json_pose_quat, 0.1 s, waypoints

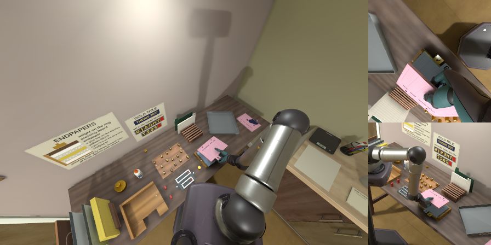R 456 26 129, 59 78 -21, -4 -23 -97, 2, tips 16 39 125, 21 57 126, 4 55 125, -13 53 121, -27 52 109. Base. Camera 16 170 974, 60 14 -79, 22 -97 0
{"arm": {"position": [0.456, 0.026, 0.129], "rotation": [0.585, -0.749, 0.209, -0.230], "gripper": 0.002, "thumb": [0.016, 0.039, 0.125], "index": [0.021, 0.057, 0.126], "middle": [0.004, 0.055, 0.125], "ring": [-0.013, 0.053, 0.121], "little": [-0.027, 0.052, 0.109]}, "base": [0.000, 0.000, 0.000]}

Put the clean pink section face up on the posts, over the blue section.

{"arm": {"position": [0.452, 0.023, 0.115], "rotation": [0.585, -0.739, 0.233, -0.239], "gripper": 0.000, "thumb": [0.015, 0.059, 0.117], "index": [0.021, 0.044, 0.121], "middle": [0.005, 0.052, 0.124], "ring": [-0.012, 0.051, 0.120], "little": [-0.027, 0.051, 0.109]}}
